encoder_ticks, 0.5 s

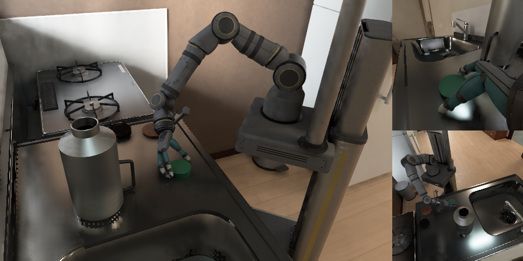R joints -5 56 34 96 42 48 -71, 302 363 17, -69 16 -71, 18 98 5, 81, tips 13 -10 103, 18 89 104, 3 90 105. Torso joints 551. Camera 13 1048 632, 28 -79 -55, -93 -35 4
1996,2684,2440,3137,2526,2593,1244,81,13,-10,103,18,89,104,3,90,105,551

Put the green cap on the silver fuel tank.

1994,2691,2439,3134,2525,2590,1241,64,13,2,104,18,76,105,3,77,105,551
